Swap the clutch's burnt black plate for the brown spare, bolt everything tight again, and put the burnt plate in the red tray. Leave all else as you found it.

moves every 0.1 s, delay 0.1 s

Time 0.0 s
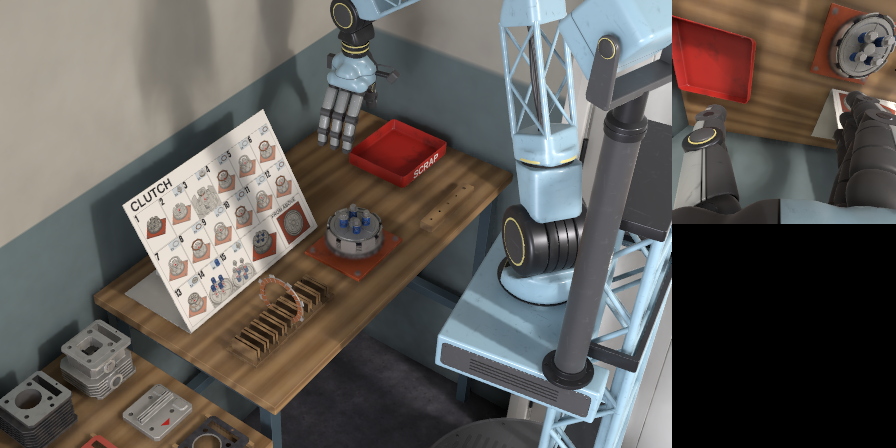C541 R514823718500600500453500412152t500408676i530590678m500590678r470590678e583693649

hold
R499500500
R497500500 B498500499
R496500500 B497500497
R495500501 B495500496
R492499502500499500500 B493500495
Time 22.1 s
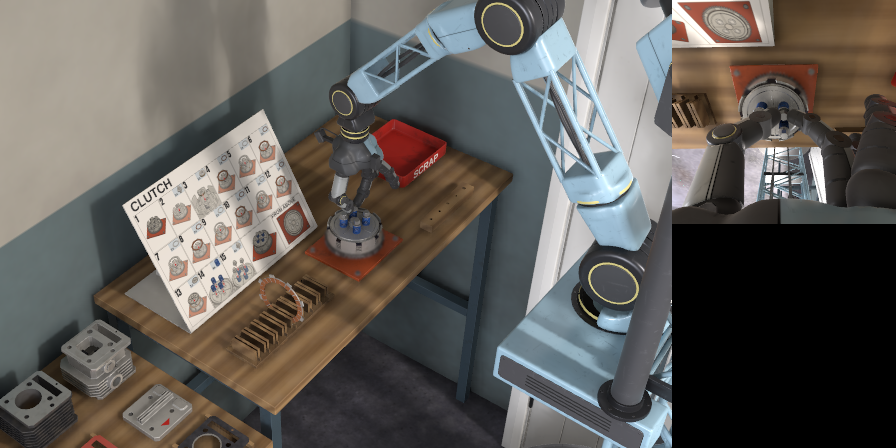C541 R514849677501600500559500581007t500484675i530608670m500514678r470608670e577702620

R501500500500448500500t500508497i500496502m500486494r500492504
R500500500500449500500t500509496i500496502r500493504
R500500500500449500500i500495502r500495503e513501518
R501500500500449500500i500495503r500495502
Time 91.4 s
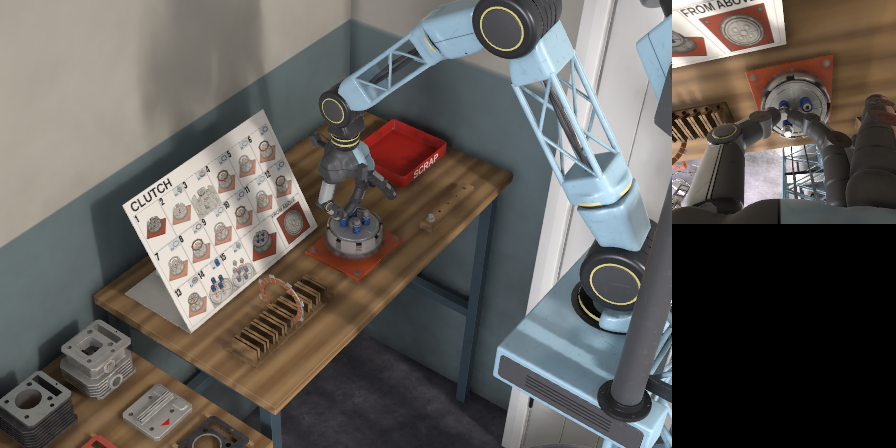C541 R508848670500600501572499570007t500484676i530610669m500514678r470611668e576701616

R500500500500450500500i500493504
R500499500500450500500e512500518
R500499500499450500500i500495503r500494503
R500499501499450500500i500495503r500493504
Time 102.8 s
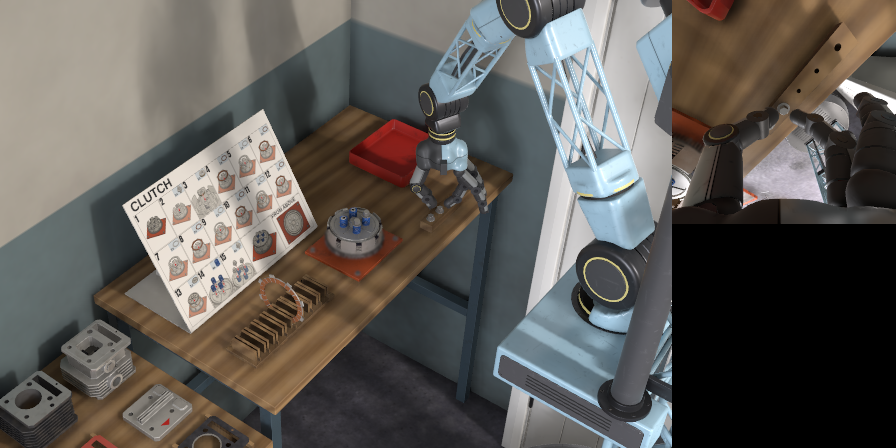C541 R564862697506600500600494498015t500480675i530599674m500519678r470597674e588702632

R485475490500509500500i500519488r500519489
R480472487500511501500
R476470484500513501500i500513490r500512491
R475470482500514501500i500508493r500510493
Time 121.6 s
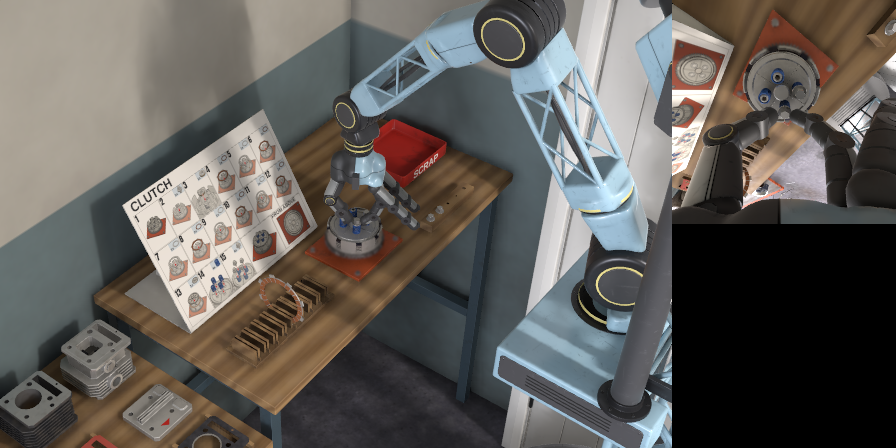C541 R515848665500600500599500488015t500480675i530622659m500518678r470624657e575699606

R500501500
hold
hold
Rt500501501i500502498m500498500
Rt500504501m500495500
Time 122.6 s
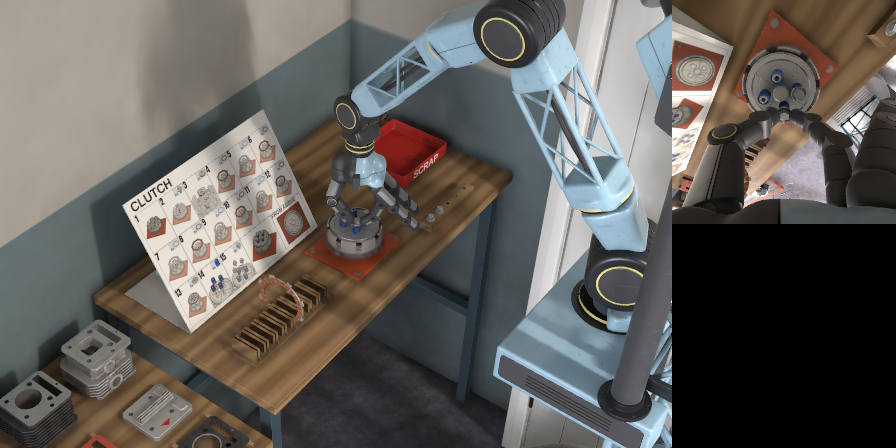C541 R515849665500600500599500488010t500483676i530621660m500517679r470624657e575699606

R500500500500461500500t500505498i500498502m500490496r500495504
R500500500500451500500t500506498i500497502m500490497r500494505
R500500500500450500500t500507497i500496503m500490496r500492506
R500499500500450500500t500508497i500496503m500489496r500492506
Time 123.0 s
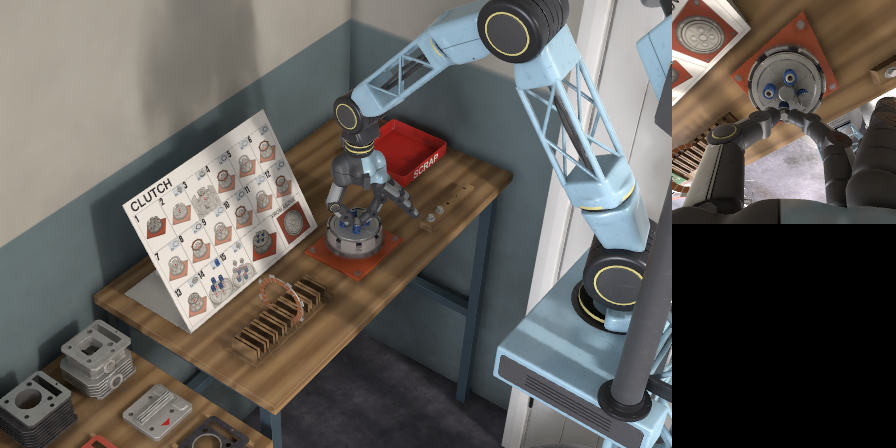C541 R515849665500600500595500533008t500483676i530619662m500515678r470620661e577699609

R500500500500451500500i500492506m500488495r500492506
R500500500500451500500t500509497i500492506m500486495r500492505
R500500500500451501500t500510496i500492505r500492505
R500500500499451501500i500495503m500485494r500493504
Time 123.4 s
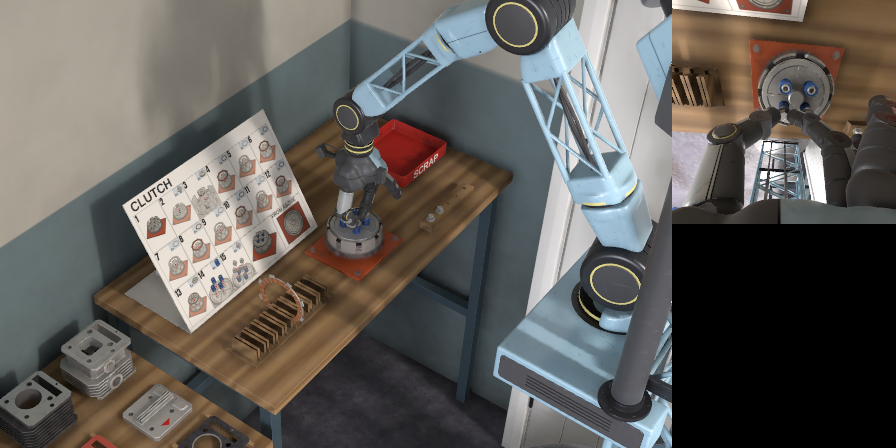C541 R515849665501600500551499586007t500484676i530612668m500514678r470610668e581698614

R500500500499451500500i500496503r500492504
R500500500500451500500i500494503r500493504e511501517
R500500500500451500500i500495503r500493503
R500500500500451500500i500499500r500494503
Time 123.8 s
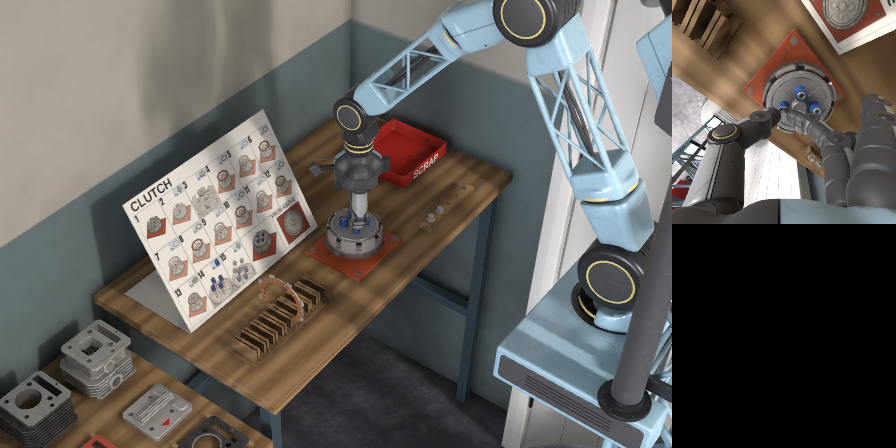C541 R515849665500600500484500599007t500484676i530606672m500514678r470601673e585698620

R500500500500451500500i500498501
R500499500500450500500
R500500500499450500500i500496502
R500500500499449500500
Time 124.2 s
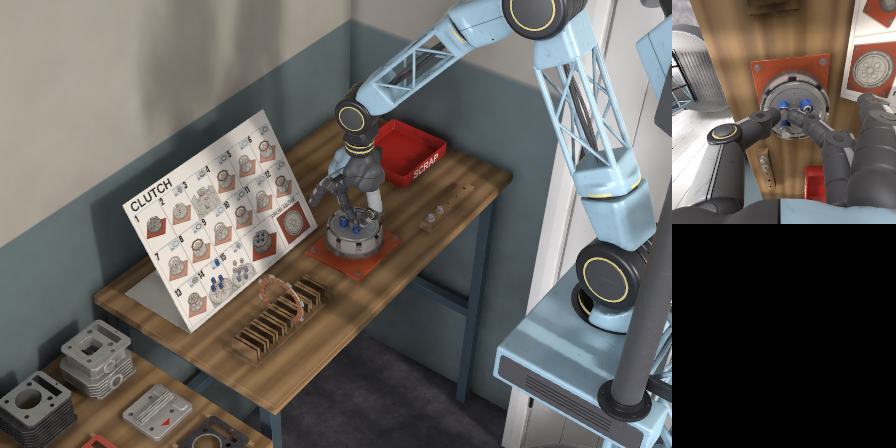C541 R515849665500600501424500565007t500484676i530602673m500514678r470596676e589698626

R500500500500449500500
R500500500500449500500i500497501r500499500
R500500500500449500500
R500500500500449500500
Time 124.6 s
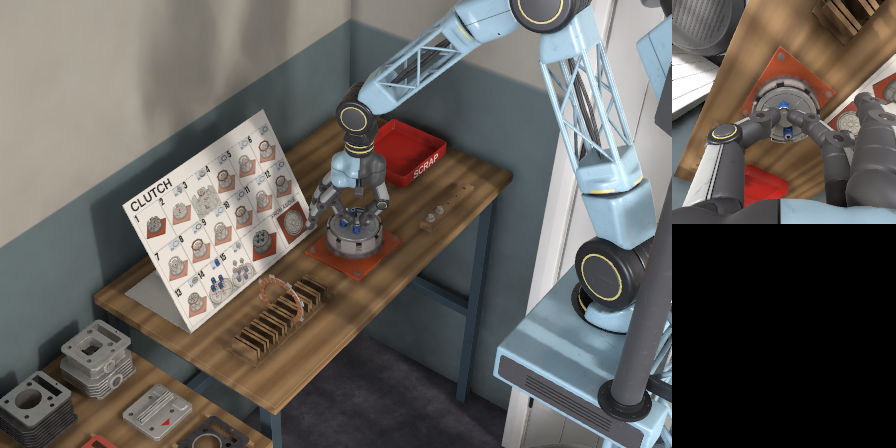C541 R515849665500600500400500499007t500484676i530599675m500514678r470595676e593699632

R500500499500449500500i500497501m500486495
R500500499500449499500e511506520
R500500500500449500500
R500500500500449500500
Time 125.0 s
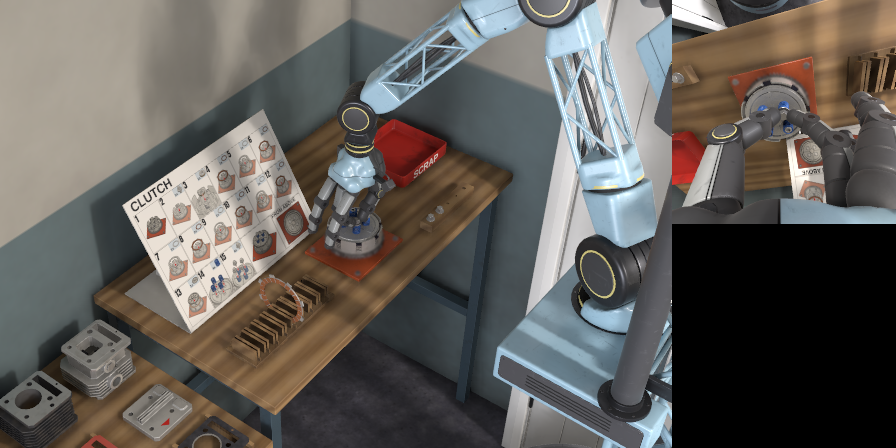C541 R515849664500600500420500440007t500483676i530596676m500514678r470594676e597701639

R500500500501449500500
R500500500501448500500
R500500500500448500500
R500500500500450500500
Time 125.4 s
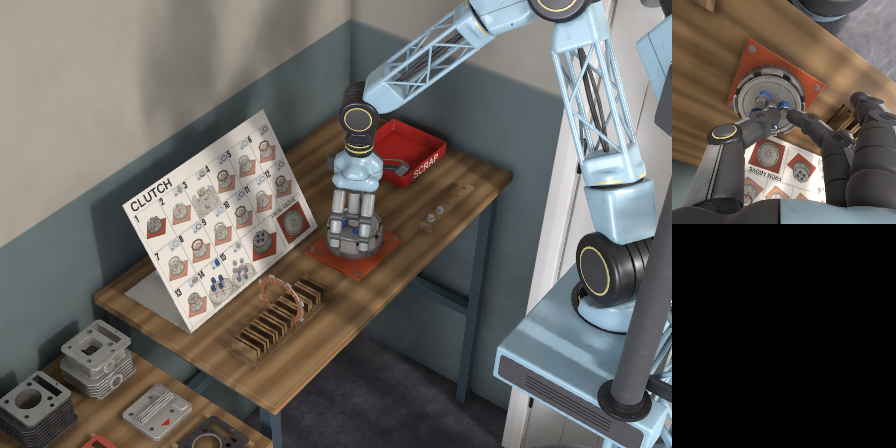C541 R515849664500600500490500401007t500483676i530595676m500513678r470594676e602704647

R500500500500464500500
R500500500500483500500
hold
hold
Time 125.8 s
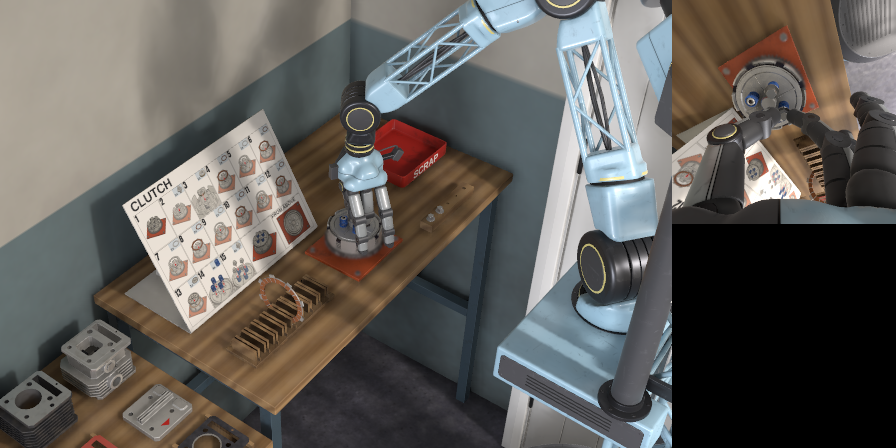C541 R515849664500600500539500408007t500483676i530595676m500514678r470594676e605707653

R500499500m500488495
R500497500t500504498m500494498
R500496500t500499500m500499500
R500494500501503500500m500501500
R500496500500520500500t500499500
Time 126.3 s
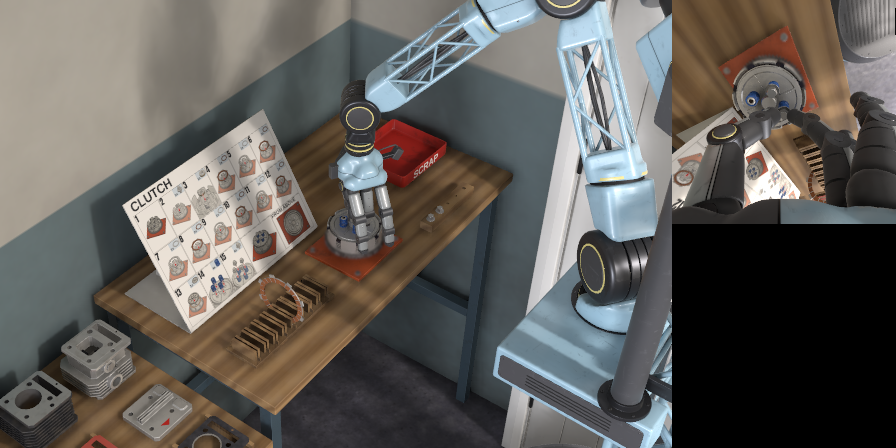C541 R515848664500600500540500408008t500483676i530595676m500514679r470594676e606707653

R500499499500539500500t500498500m500501499
R500500500500549500500t500497500i500504498m500503500r500504498e489491481
R500499499500551500500m500504500
R500500500500551500500i500511495m500503500r500511495
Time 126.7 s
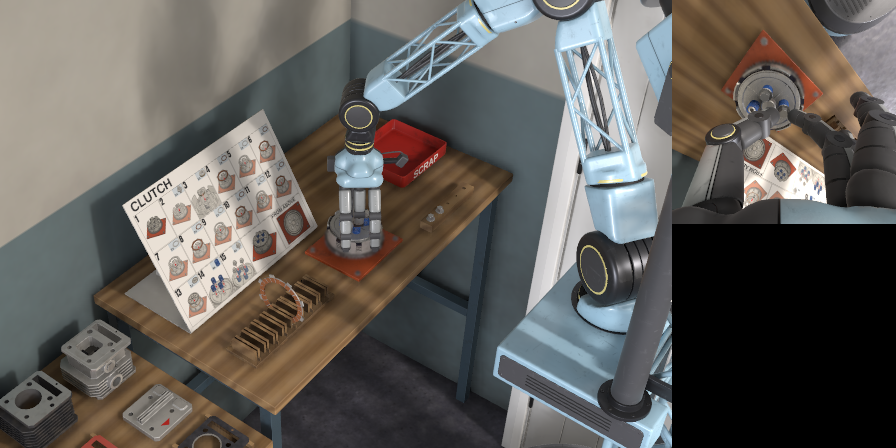C541 R515847664500600500496500400011t500481676i530595676m500516678r470595676e603704647

R500500500500552500500i500518490r500518490
R500500500500551500500i500519488r500520488
R501499501500551500500i500515489r500516489
R501500500500551500500i500512491r500512491
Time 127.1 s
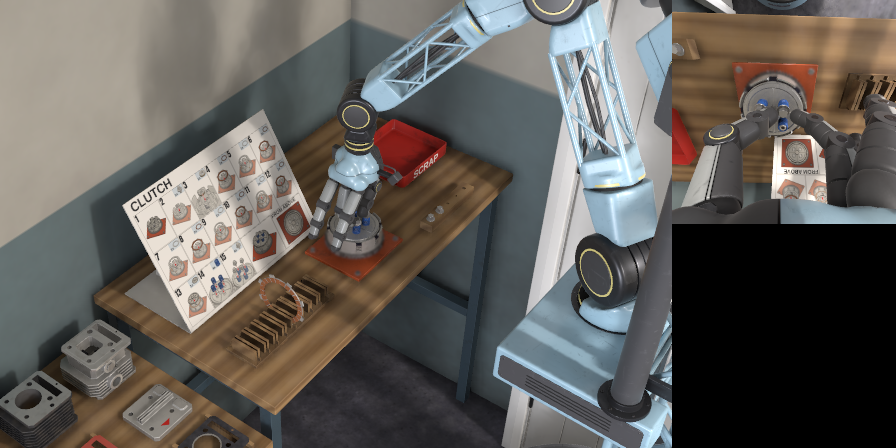C541 R515847664500600500430500428015t500480676i530612667m500518678r470612667e598701639

R500500500500551500500i500508494r500507494
R500500500500551500500i500505496r500505496
R500500500500551500500
R500499500500550500500r500503497
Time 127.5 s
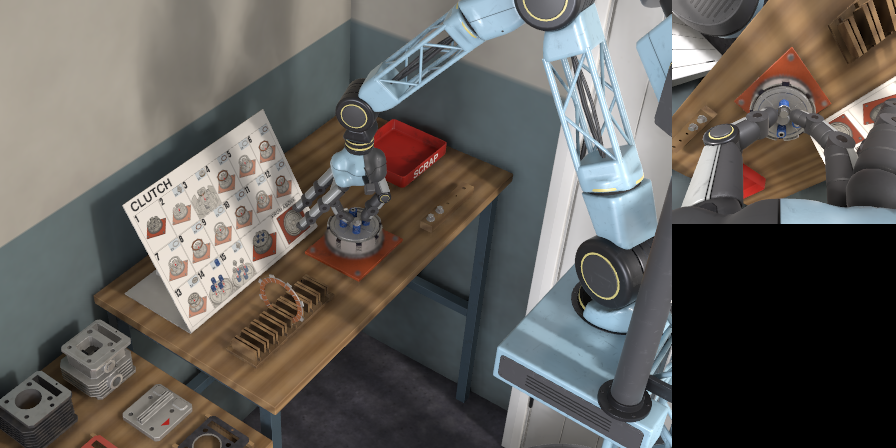C541 R515847665500600500400500492015t500480676i530624658m500518678r470622659e594699632

R500499500500550500500i500502498
R500500500500549500500i500502498
R500500500500549500500r500503497e494499490
R500500500500549500500
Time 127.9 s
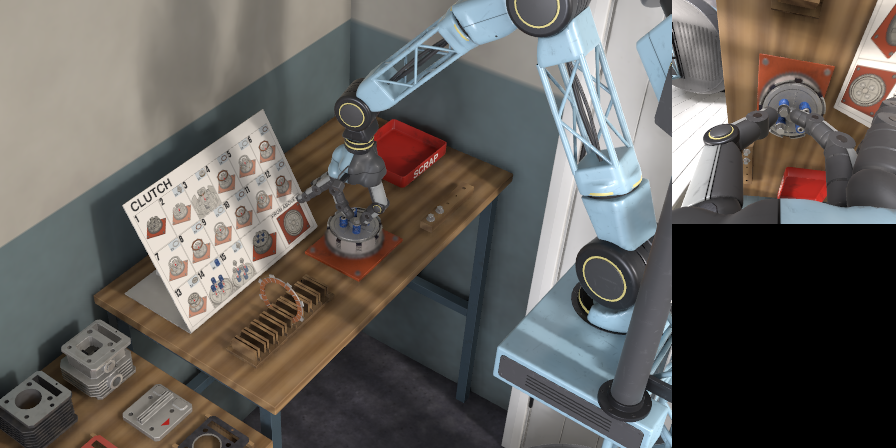C541 R515847665500600500420500559015t500480676i530623659m500518678r470622659e590698625

R501500500500549500500i500503497
R500500499500549500500
R500500499500549500500
R500500500500549500500
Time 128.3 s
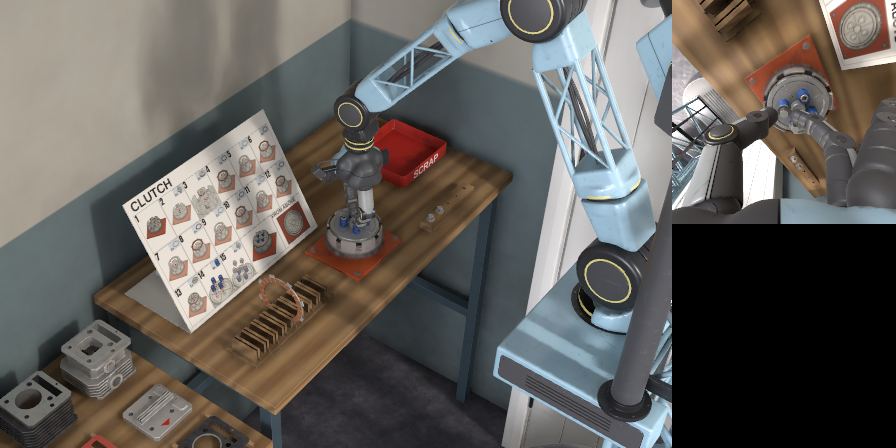C541 R515847665500600500477500597015t500480676i530622659m500518678r470622659e587698621

R500500501500549500500
R500500500500549500500
R500500500500549500500
R500500500500549500500
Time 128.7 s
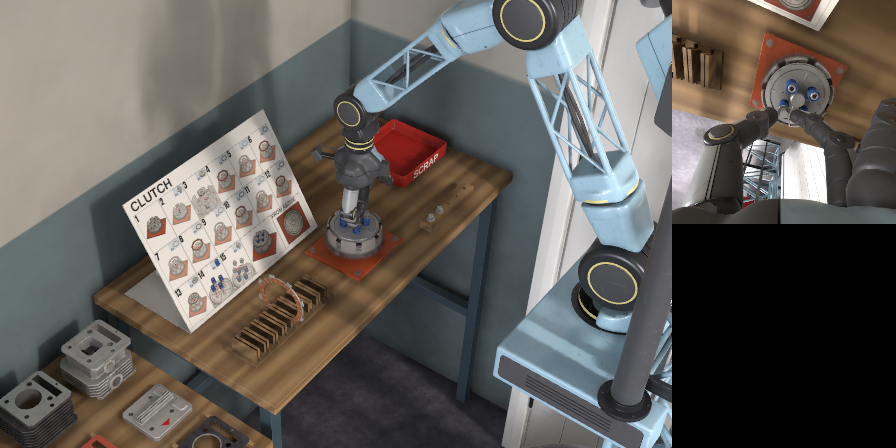C541 R515847665500600500545500589015t500480676i530622659m500518678r470622659e583697616

R500500500500549500500
R500500500500549500500
R500501500500549500500
R500502500500549499500
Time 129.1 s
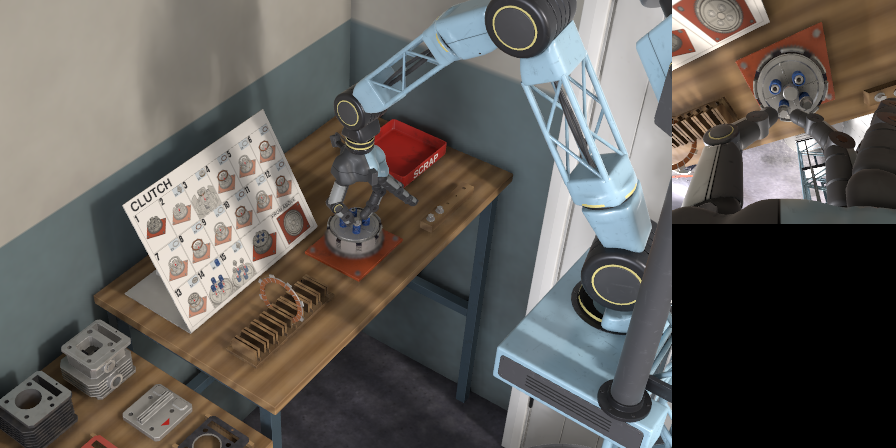C541 R515847665499600500592501540015t500480676i530622659m500518678r470622659e579698610

R500503500500538499500
R500504500500520500500
R501504500
hold
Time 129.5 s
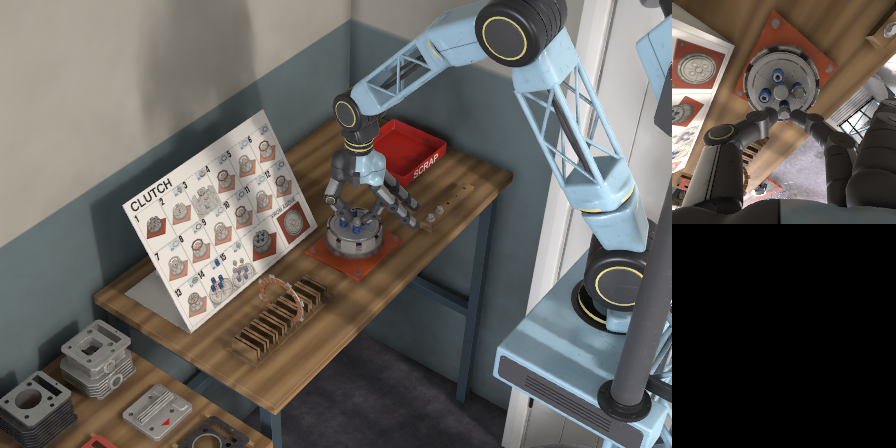C541 R515848665500600500599500488015t500480676i530622659m500518678r470622659e576699606

hold
hold
hold
Rt500504500i500502498m500496500r500503497
Rt500505500m500495500
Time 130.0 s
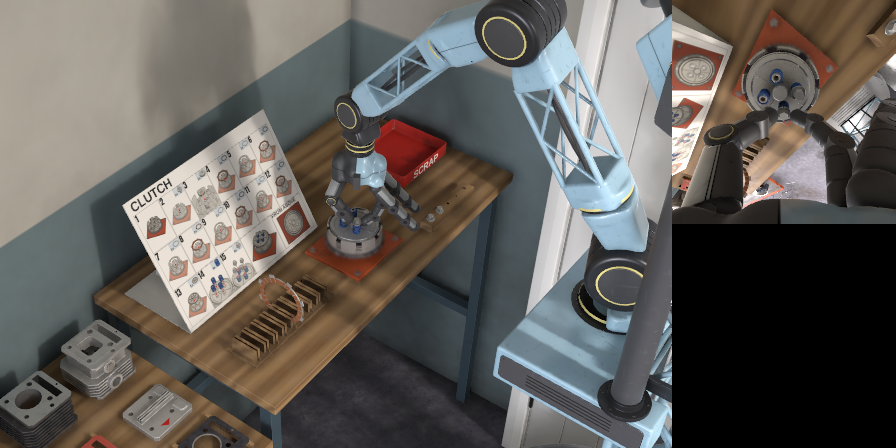C541 R516848665500600500599500488015t500480676i530622659m500518678r470622659e575699606

R500500501t500505500m500495500
Rt500501500m500499500r500503497
Rt500504498i500502498m500494497r500502498
R500500500500497500500t500507497i500499501m500488495r500499501
R500500500501481500500t500510495i500495504m500485493r500495504
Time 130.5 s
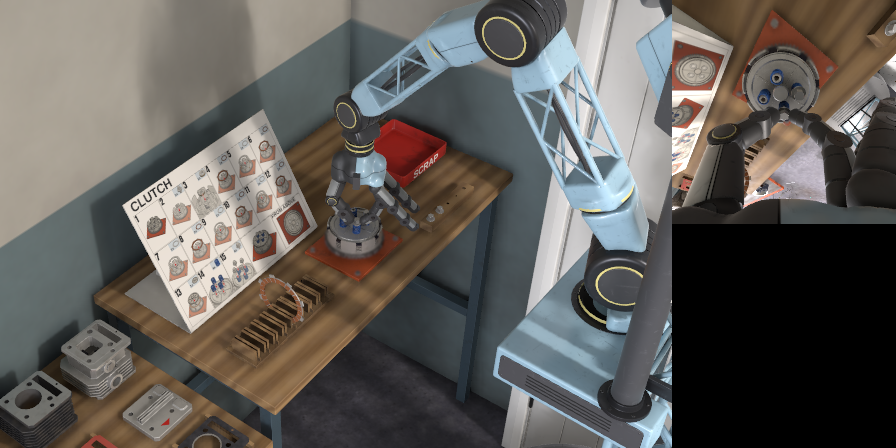C541 R515848665500600500599500489010t500482676i530621660m500516679r470621660e575699606

R500500500501463500500t500509496i500492506m500486494r500492506
R500500500500452500500t500509496i500491507m500486494r500491507e511498516
R500499500500450500500i500492506r500492506
R500499500500451500500i500492505r500492505
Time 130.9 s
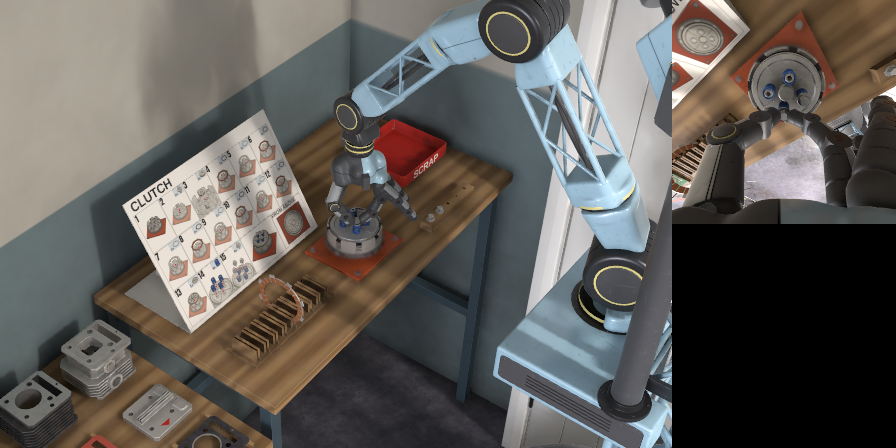C541 R515848665500600500595500531007t500484675i530614666m500514677r470614666e578698610

R500499500500451500500i500496502r500496502
R500499500500451500500
R500499500500451500500i500496502r500496502
R500499500500451500500i500493504r500493504
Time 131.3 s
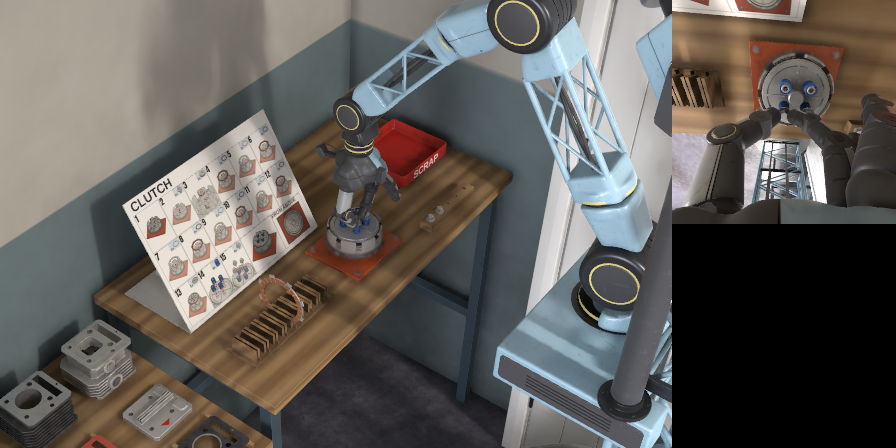C541 R515848665500600500553499585007t500484675i530607670m500514677r470607670e582698615

R500499500499451500500
R500499500499451500500i500494503m500486495r500494503
R500499500500451500500
R500499500500451501500i500497501r500496501e512500517
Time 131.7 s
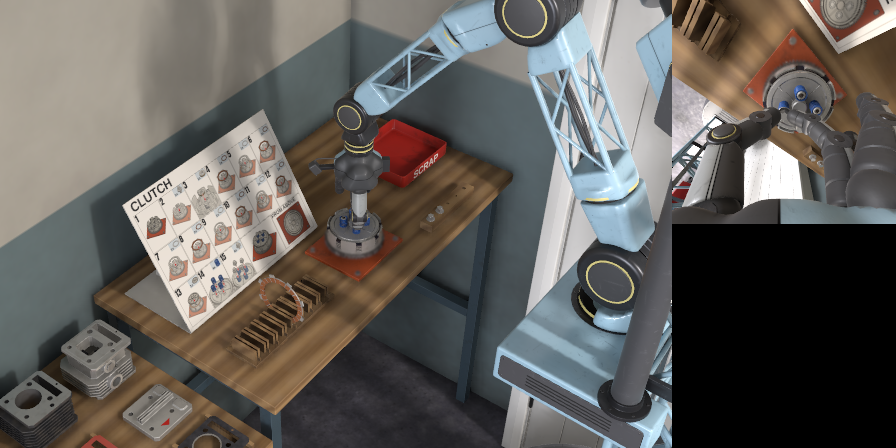C541 R515848665500600500486500599007t500484675i530600674m500514677r470600674e585698620

R500499500500451500500i500497501r500496501
R500500501499451500500i500496501r500496501
R500500500500450500500
R501499500500449500500
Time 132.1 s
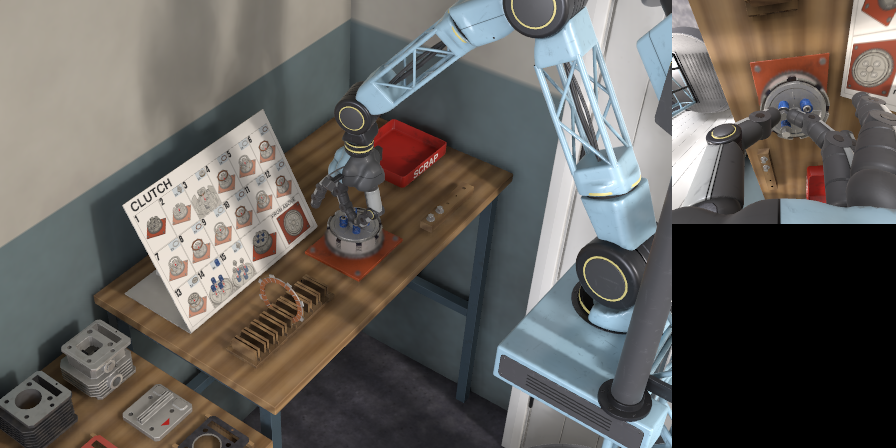C541 R515848665500600500426500567007t500483675i530596676m500514678r470595676e589698627

R501499500500449500500
R500500500500449500500
R500500500500449500500
R500500500500449499500
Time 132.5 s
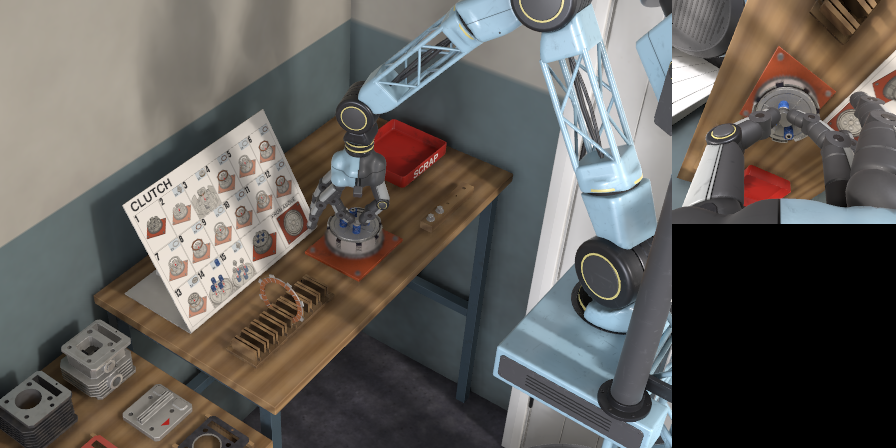C541 R515848665500600500400500501007t500483676i530594676m500514678r470594676e593699633

R500500500500449499500
R500500500500449500500e513507520
R500500500500448500500
R500500500500448500500
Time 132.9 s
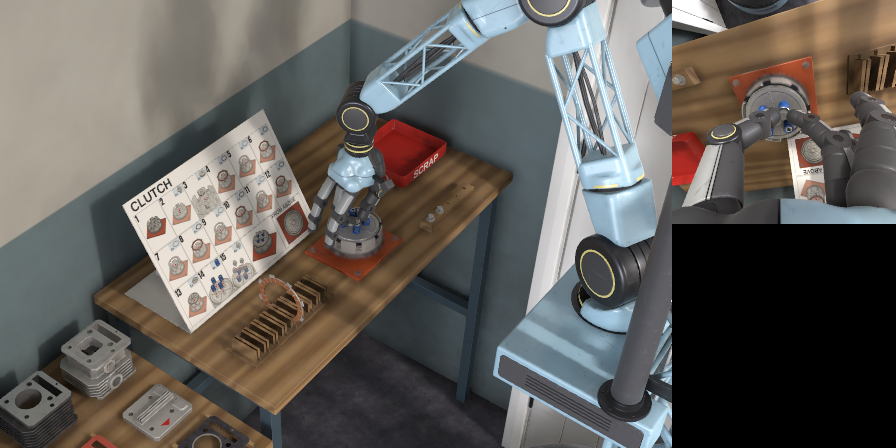C541 R515848664500600500425500434007t500483676i530594676m500513678r470594676e597701640

R500500500500449500500
R500500500500449500500
R500500500500449500500
R500500500500449500500
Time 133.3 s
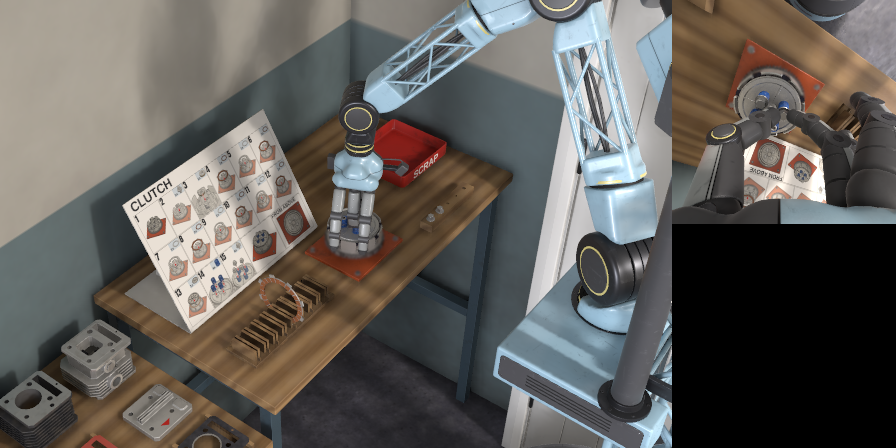C541 R515848664500600500488500401007t500483676i530594676m500514678r470594676e602705648

R500500500500462500500
R500500500500481500500
hold
hold
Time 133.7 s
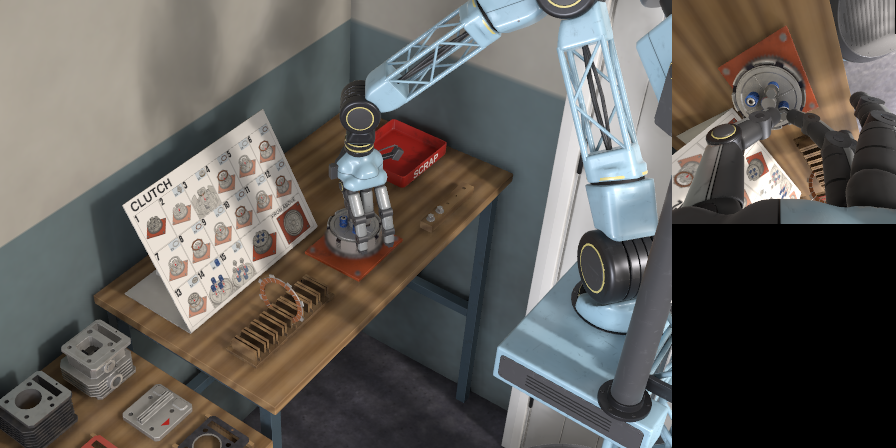C541 R515848664500600499540499408007t500483676i530594676m500514678r470594676e606708655

Rm500488495
R500498500t500505499m500494498
R500497500t500499500m500499500
R500495500m500501500
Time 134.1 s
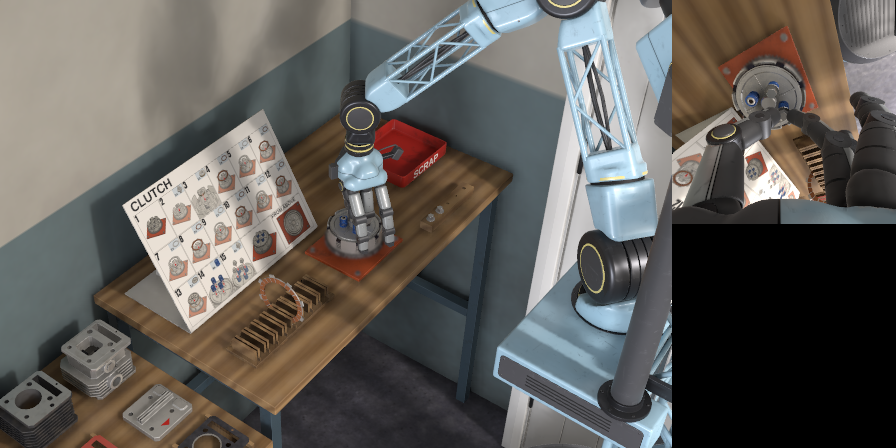C541 R515848664500600500540499408008t500483676i530594676m500514678r470594676e606708654

R500495500501503500500
R500496500500520500500t500499499m500501499
R500499500500539500500t500498500i500504498m500502500r500504498e492491485
R500500500500550500500i500511495m500503500r500511495
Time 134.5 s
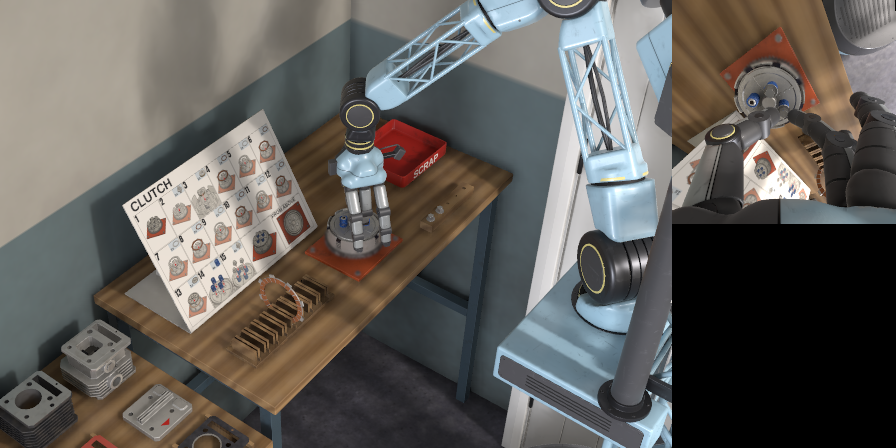C541 R515847665500600500523500403010t500482675i530594676m500515678r470594676e606707652

R500500500500551500500i500520489r500520489
R500500500500551500500
R500500500500551500500i500515490r500515490
R500500500500551500500t500499500i500512491r500511492
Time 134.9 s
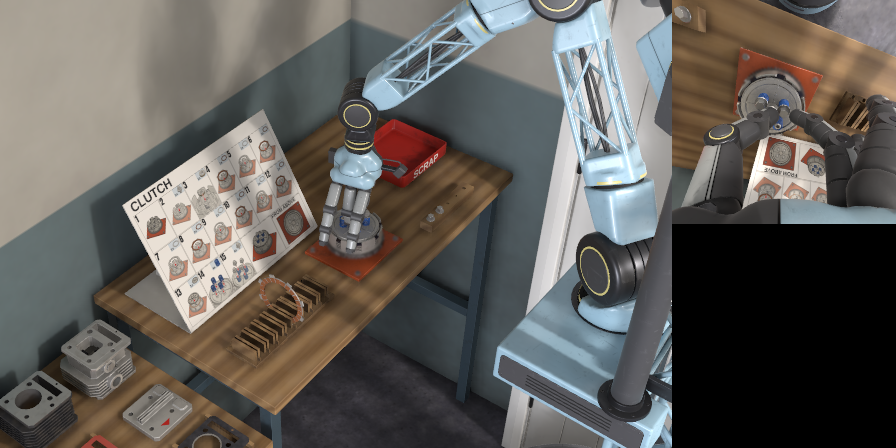C541 R515847665500600500453500412013t500481676i530612666m500518678r470612666e601703644

R500499500500551500500i500510492r500509493
R500499500500551500500r500507494
R500500500500551500500i500504497
R501500500500551500500r500503498
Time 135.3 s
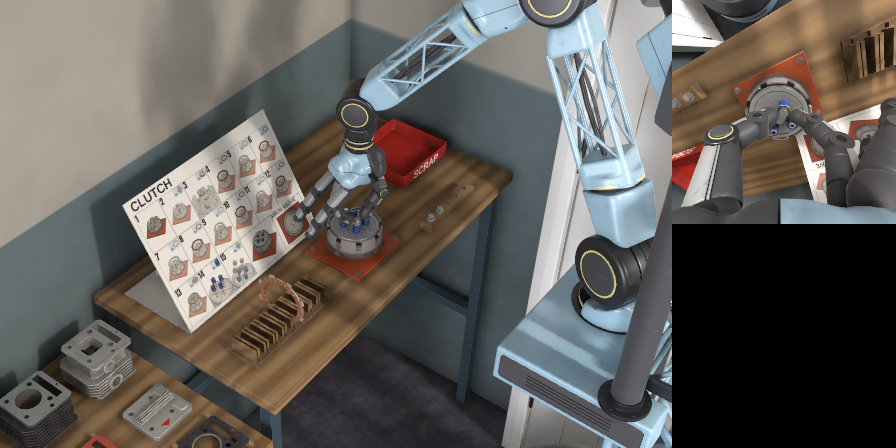C541 R515847665500600500406500466014t500480676i530623658m500518678r470623658e596700636

R501500500500551500500
R500500500500550500500
R500499500500550500500e493498488
R500499500500549500500
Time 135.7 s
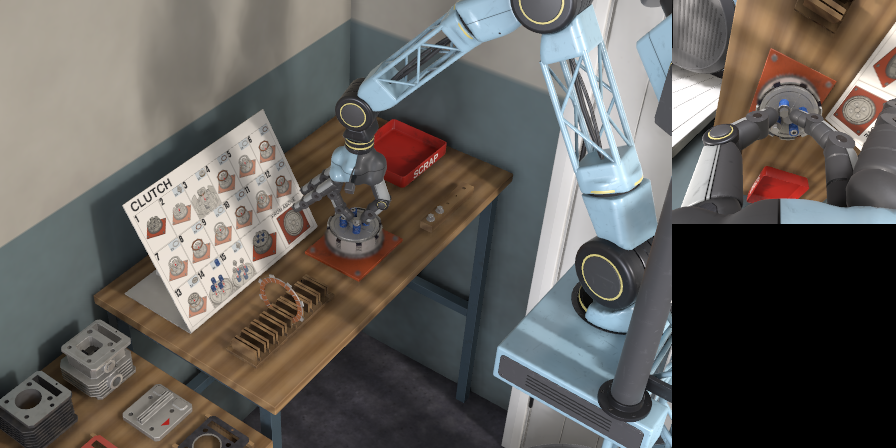C541 R515847665500600500407500536014t500480676i530625657m500518678r470625657e592698629

R501500501500549500500
R500500500500549500500
R500500500500549500500
R500500500500549500500
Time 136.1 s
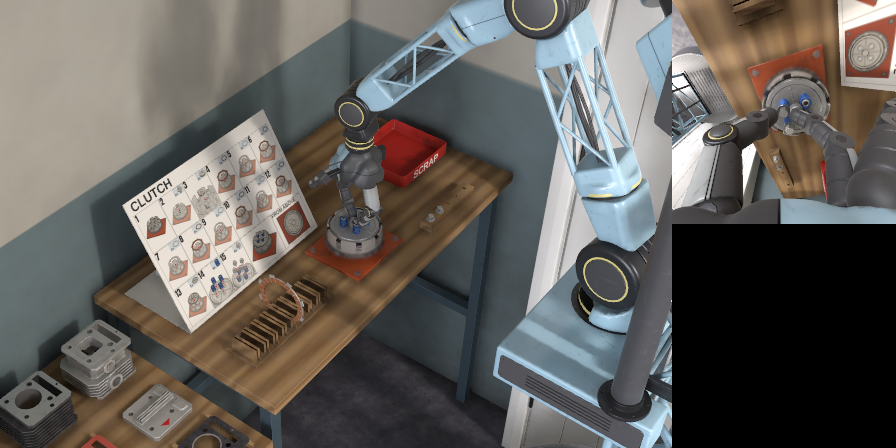C541 R515846665500600500452500588014t500480676i530625657m500518678r470625657e589698624

R500500500500549500500
R500500500500549500500
R500500500500549500500
R500500500500549500500
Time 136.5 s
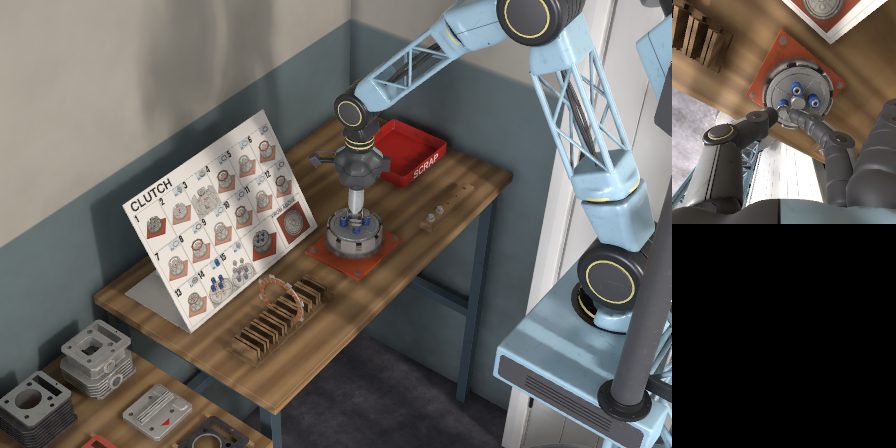C541 R515846665500600500520500598014t500480676i530625657m500518678r470625657e585697619

R500500500500549500500
R500500499500549500500
R500500499500549500500
R500500500500548500500
